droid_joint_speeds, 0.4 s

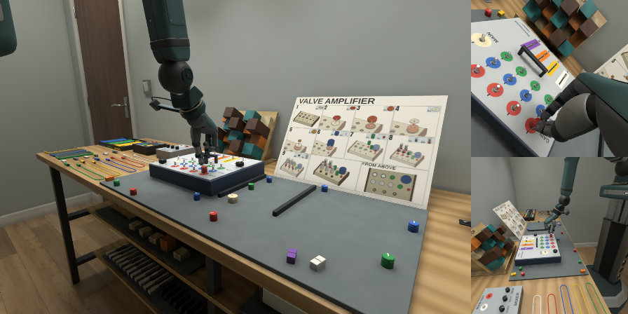R joints 21 56 115 -24 0, 525 -162 100, -7 3 -100, 93 -36 -7, 0, tips 16 37 124, 17 54 126, 7 44 74. Torso joints 818. Base. Camera -104 -406 266, 94 23 -23, 24 -97 -1

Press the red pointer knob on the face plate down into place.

[0.00, 0.10, 0.15, -0.57, 0.00, 1.00, 0.000, 0.010, 0.000, -0.001, -0.003, -0.001, 0.000, 0.000, 0.000, 0.000, 0.000, 0.000, 0.000]
